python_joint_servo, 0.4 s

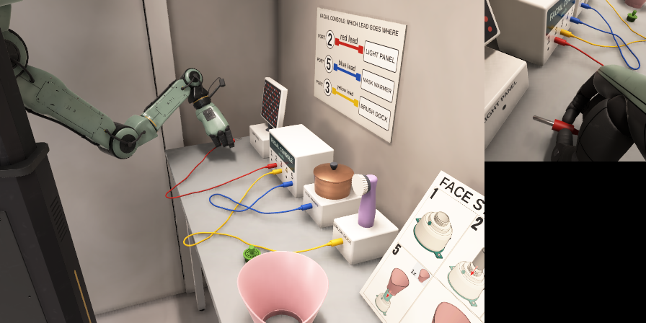R joints 43 35 79 -36 -111 119, 452 -524 46, 24 -32 -92, -96 -22 -17, 1, tips 22 41 128, 25 67 130, 8 54 76, -13 52 68. Torso joints 584. Base. Camera -861 -481 639, 89 -6 -45, -9 -100 -5
arm.servo_j([0.752, 0.611, 1.376, -0.631, -1.930, 2.072])
arm.gripper.move(0.001)
arm.move_thumb(0.022, 0.041, 0.128)
arm.move_index(0.025, 0.067, 0.130)
arm.move_middle(0.008, 0.054, 0.076)
arm.move_ring(-0.013, 0.052, 0.068)
torso.move(0.584)
base.move(0.000, 0.000, 0.000)

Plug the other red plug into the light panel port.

arm.servo_j([0.784, 0.726, 1.129, -0.600, -1.860, 2.194])
arm.gripper.move(0.000)
arm.move_thumb(0.025, 0.059, 0.119)
arm.move_index(0.028, 0.050, 0.120)
